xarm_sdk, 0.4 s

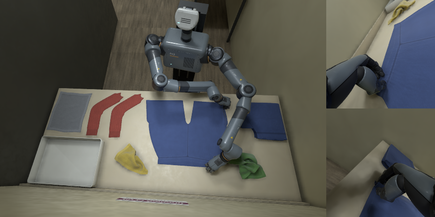R 272 354 16, -2 1 -100, -17 99 2, 4, tips 18 40 121, 25 60 123, 6 62 123, -14 59 121. L 714 340 17, 0 0 -100, -81 59 0, 11, tips 17 -35 122, 25 -61 123, 6 -64 123, -14 -61 121. Base. Camera 879 109 1196, -36 -13 -92, -27 96 -4
right.set_servo_cartesian([272.5, 354.1, 15.8, 179.1, -0.8, -170.5])
right.set_gripper_position(36)
right.move_thumb(17.6, 40.2, 121.0)
right.move_index(24.7, 59.6, 123.4)
right.move_middle(5.6, 61.8, 123.3)
right.move_ring(-13.6, 58.9, 121.2)
left.set_servo_cartesian([713.8, 340.3, 17.1, -179.9, 0.1, -126.4])
left.set_gripper_position(99)
left.move_thumb(17.4, -34.8, 122.2)
left.move_index(24.8, -61.1, 123.3)
left.move_middle(5.6, -63.8, 123.4)
left.move_ring(-13.8, -61.1, 121.1)
base.move(0.0, 0.0, 0.0)

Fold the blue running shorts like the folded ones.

right.set_servo_cartesian([274.7, 349.3, 12.0, 179.5, -0.9, -170.5])
right.set_gripper_position(0)
right.move_thumb(20.6, 63.4, 110.0)
right.move_index(23.6, 44.1, 117.6)
right.move_middle(5.6, 53.0, 120.6)
right.move_ring(-13.6, 57.0, 121.2)
left.set_servo_cartesian([716.9, 337.9, 11.6, -180.2, -0.1, -126.4])
left.set_gripper_position(0)
left.move_thumb(20.8, -65.2, 108.7)
left.move_index(23.6, -45.0, 117.0)
left.move_middle(5.6, -54.4, 120.4)
left.move_ring(-13.7, -58.5, 121.0)
